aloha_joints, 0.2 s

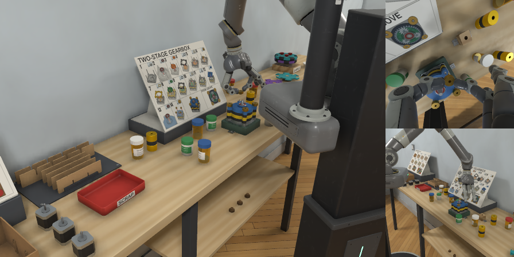R joints -29 45 -29 104 0 42 75, 606 -5 142, 2 -24 -97, 4 -97 24, 17, tips 0 -22 158, 30 97 176, 0 18 161, -30 96 176. Torso joints 895. Base. Camera -662 644 647, 85 -29 -44, -32 -95 1
[-0.507, 0.782, -0.508, 1.810, -0.004, 0.740, 1.314, 0.11, 0.000, -0.022, 0.158, 0.030, 0.097, 0.176, 0.000, 0.018, 0.161, -0.030, 0.096, 0.176, 0.895, 0.000, 0.000, 0.000]

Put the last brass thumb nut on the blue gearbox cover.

[-0.506, 0.790, -0.504, 1.810, 0.002, 0.731, 1.319, 0.02, 0.000, -0.017, 0.156, 0.030, 0.098, 0.176, 0.000, 0.010, 0.156, -0.030, 0.096, 0.176, 0.895, 0.000, 0.000, 0.000]
